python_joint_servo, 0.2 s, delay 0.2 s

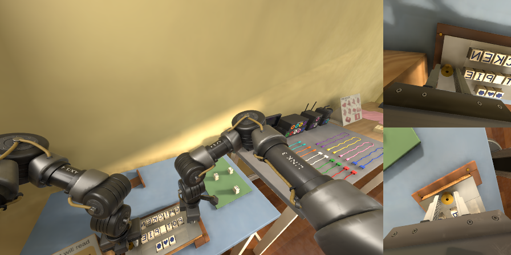R joints 92 6 -113 116 -68 -8 111, 391 -65 56, 0 0 -100, -100 5 0, 33. L joints 92 19 -119 134 -69 -17 -149, 339 173 56, -1 3 -100, 15 -99 -3, 33. Torso joints 806. Base. Camera 138 -17 663, 83 -16 -54, -19 -98 0
right.servo_j([1.602, 0.107, -1.980, 2.019, -1.191, -0.143, 1.932])
right.gripper.move(0.033)
left.servo_j([1.614, 0.333, -2.076, 2.347, -1.203, -0.290, -2.608])
left.gripper.move(0.033)
torso.move(0.806)
base.move(0.000, 0.000, 0.000)

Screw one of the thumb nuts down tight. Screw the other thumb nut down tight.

right.servo_j([1.637, 0.085, -2.049, 2.020, -1.115, -0.139, 0.987])
left.servo_j([1.613, 0.324, -2.096, 2.338, -1.189, -0.298, -1.665])
torso.move(0.811)
